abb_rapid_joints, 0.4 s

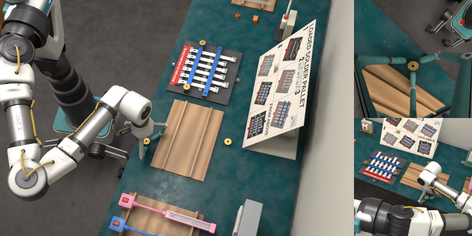R joints 66 71 -76 136 73 -87 -30, 431 -281 -18, 0 0 -100, -7 100 0, 38, tips 0 -25 167, 22 13 167, -22 13 167. Torso joints 284. Base. Camera 674 -793 1253, -10 45 -89, 99 15 -4
MoveAbsJ [66.3,70.7,-76.3,136.0,73.2,-87.2,-29.6], vmax, fine, tool0;
g_MoveTo 37.6;
Set_thumb [0.0,-25.1,167.4];
Set_index [22.1,12.5,167.4];
Set_middle [-21.7,12.8,167.2];
Set_torso [283.9];
Set_base [0.0,0.0,0.0];

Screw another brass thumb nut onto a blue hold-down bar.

MoveAbsJ [66.1,70.7,-76.4,136.0,72.9,-87.1,-29.5], vmax, fine, tool0;
g_MoveTo 31.7;
Set_thumb [0.0,-21.1,167.4];
Set_index [19.1,11.0,167.4];
Set_middle [-18.7,10.8,167.2];
Set_base [0.0,0.1,0.0];
